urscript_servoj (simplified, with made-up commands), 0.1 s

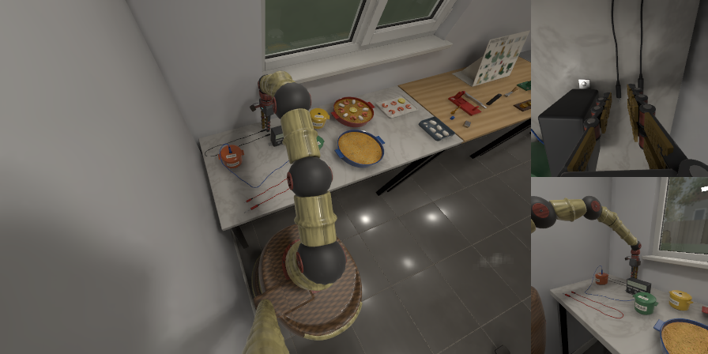R joints 12 56 6 59 -1 59 76, 798 -167 77, -1 -1 -100, 100 4 -1, 26. Torso joints 272. Camera 45 162 887, 46 -20 -87, -39 -92 0
servoj([0.2128, 0.9781, 0.0995, 1.0326, -0.0094, 1.0287, 1.3258])
rq_move(205)
set_torso([0.272])

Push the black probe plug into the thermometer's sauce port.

servoj([0.2125, 0.9771, 0.1038, 1.0368, -0.0090, 1.0167, 1.3229])
